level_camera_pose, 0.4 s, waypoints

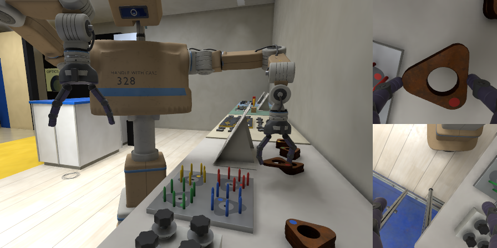R -280 86 563, 0 100 0, 98 0 21, 126, tips 0 -74 146, 0 74 147. L 317 257 722, 0 100 0, 100 0 5, 85, tips 0 51 146, 0 -51 147. Base. Camera 352, 0 17 99, 100 0 0
R430521391500600500598500521126t500500500i500500500 L579564430500600500600500505085t500500500i500500500 B500500500

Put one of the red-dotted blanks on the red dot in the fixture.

L560564423500600501586499551070t500480498i500530497
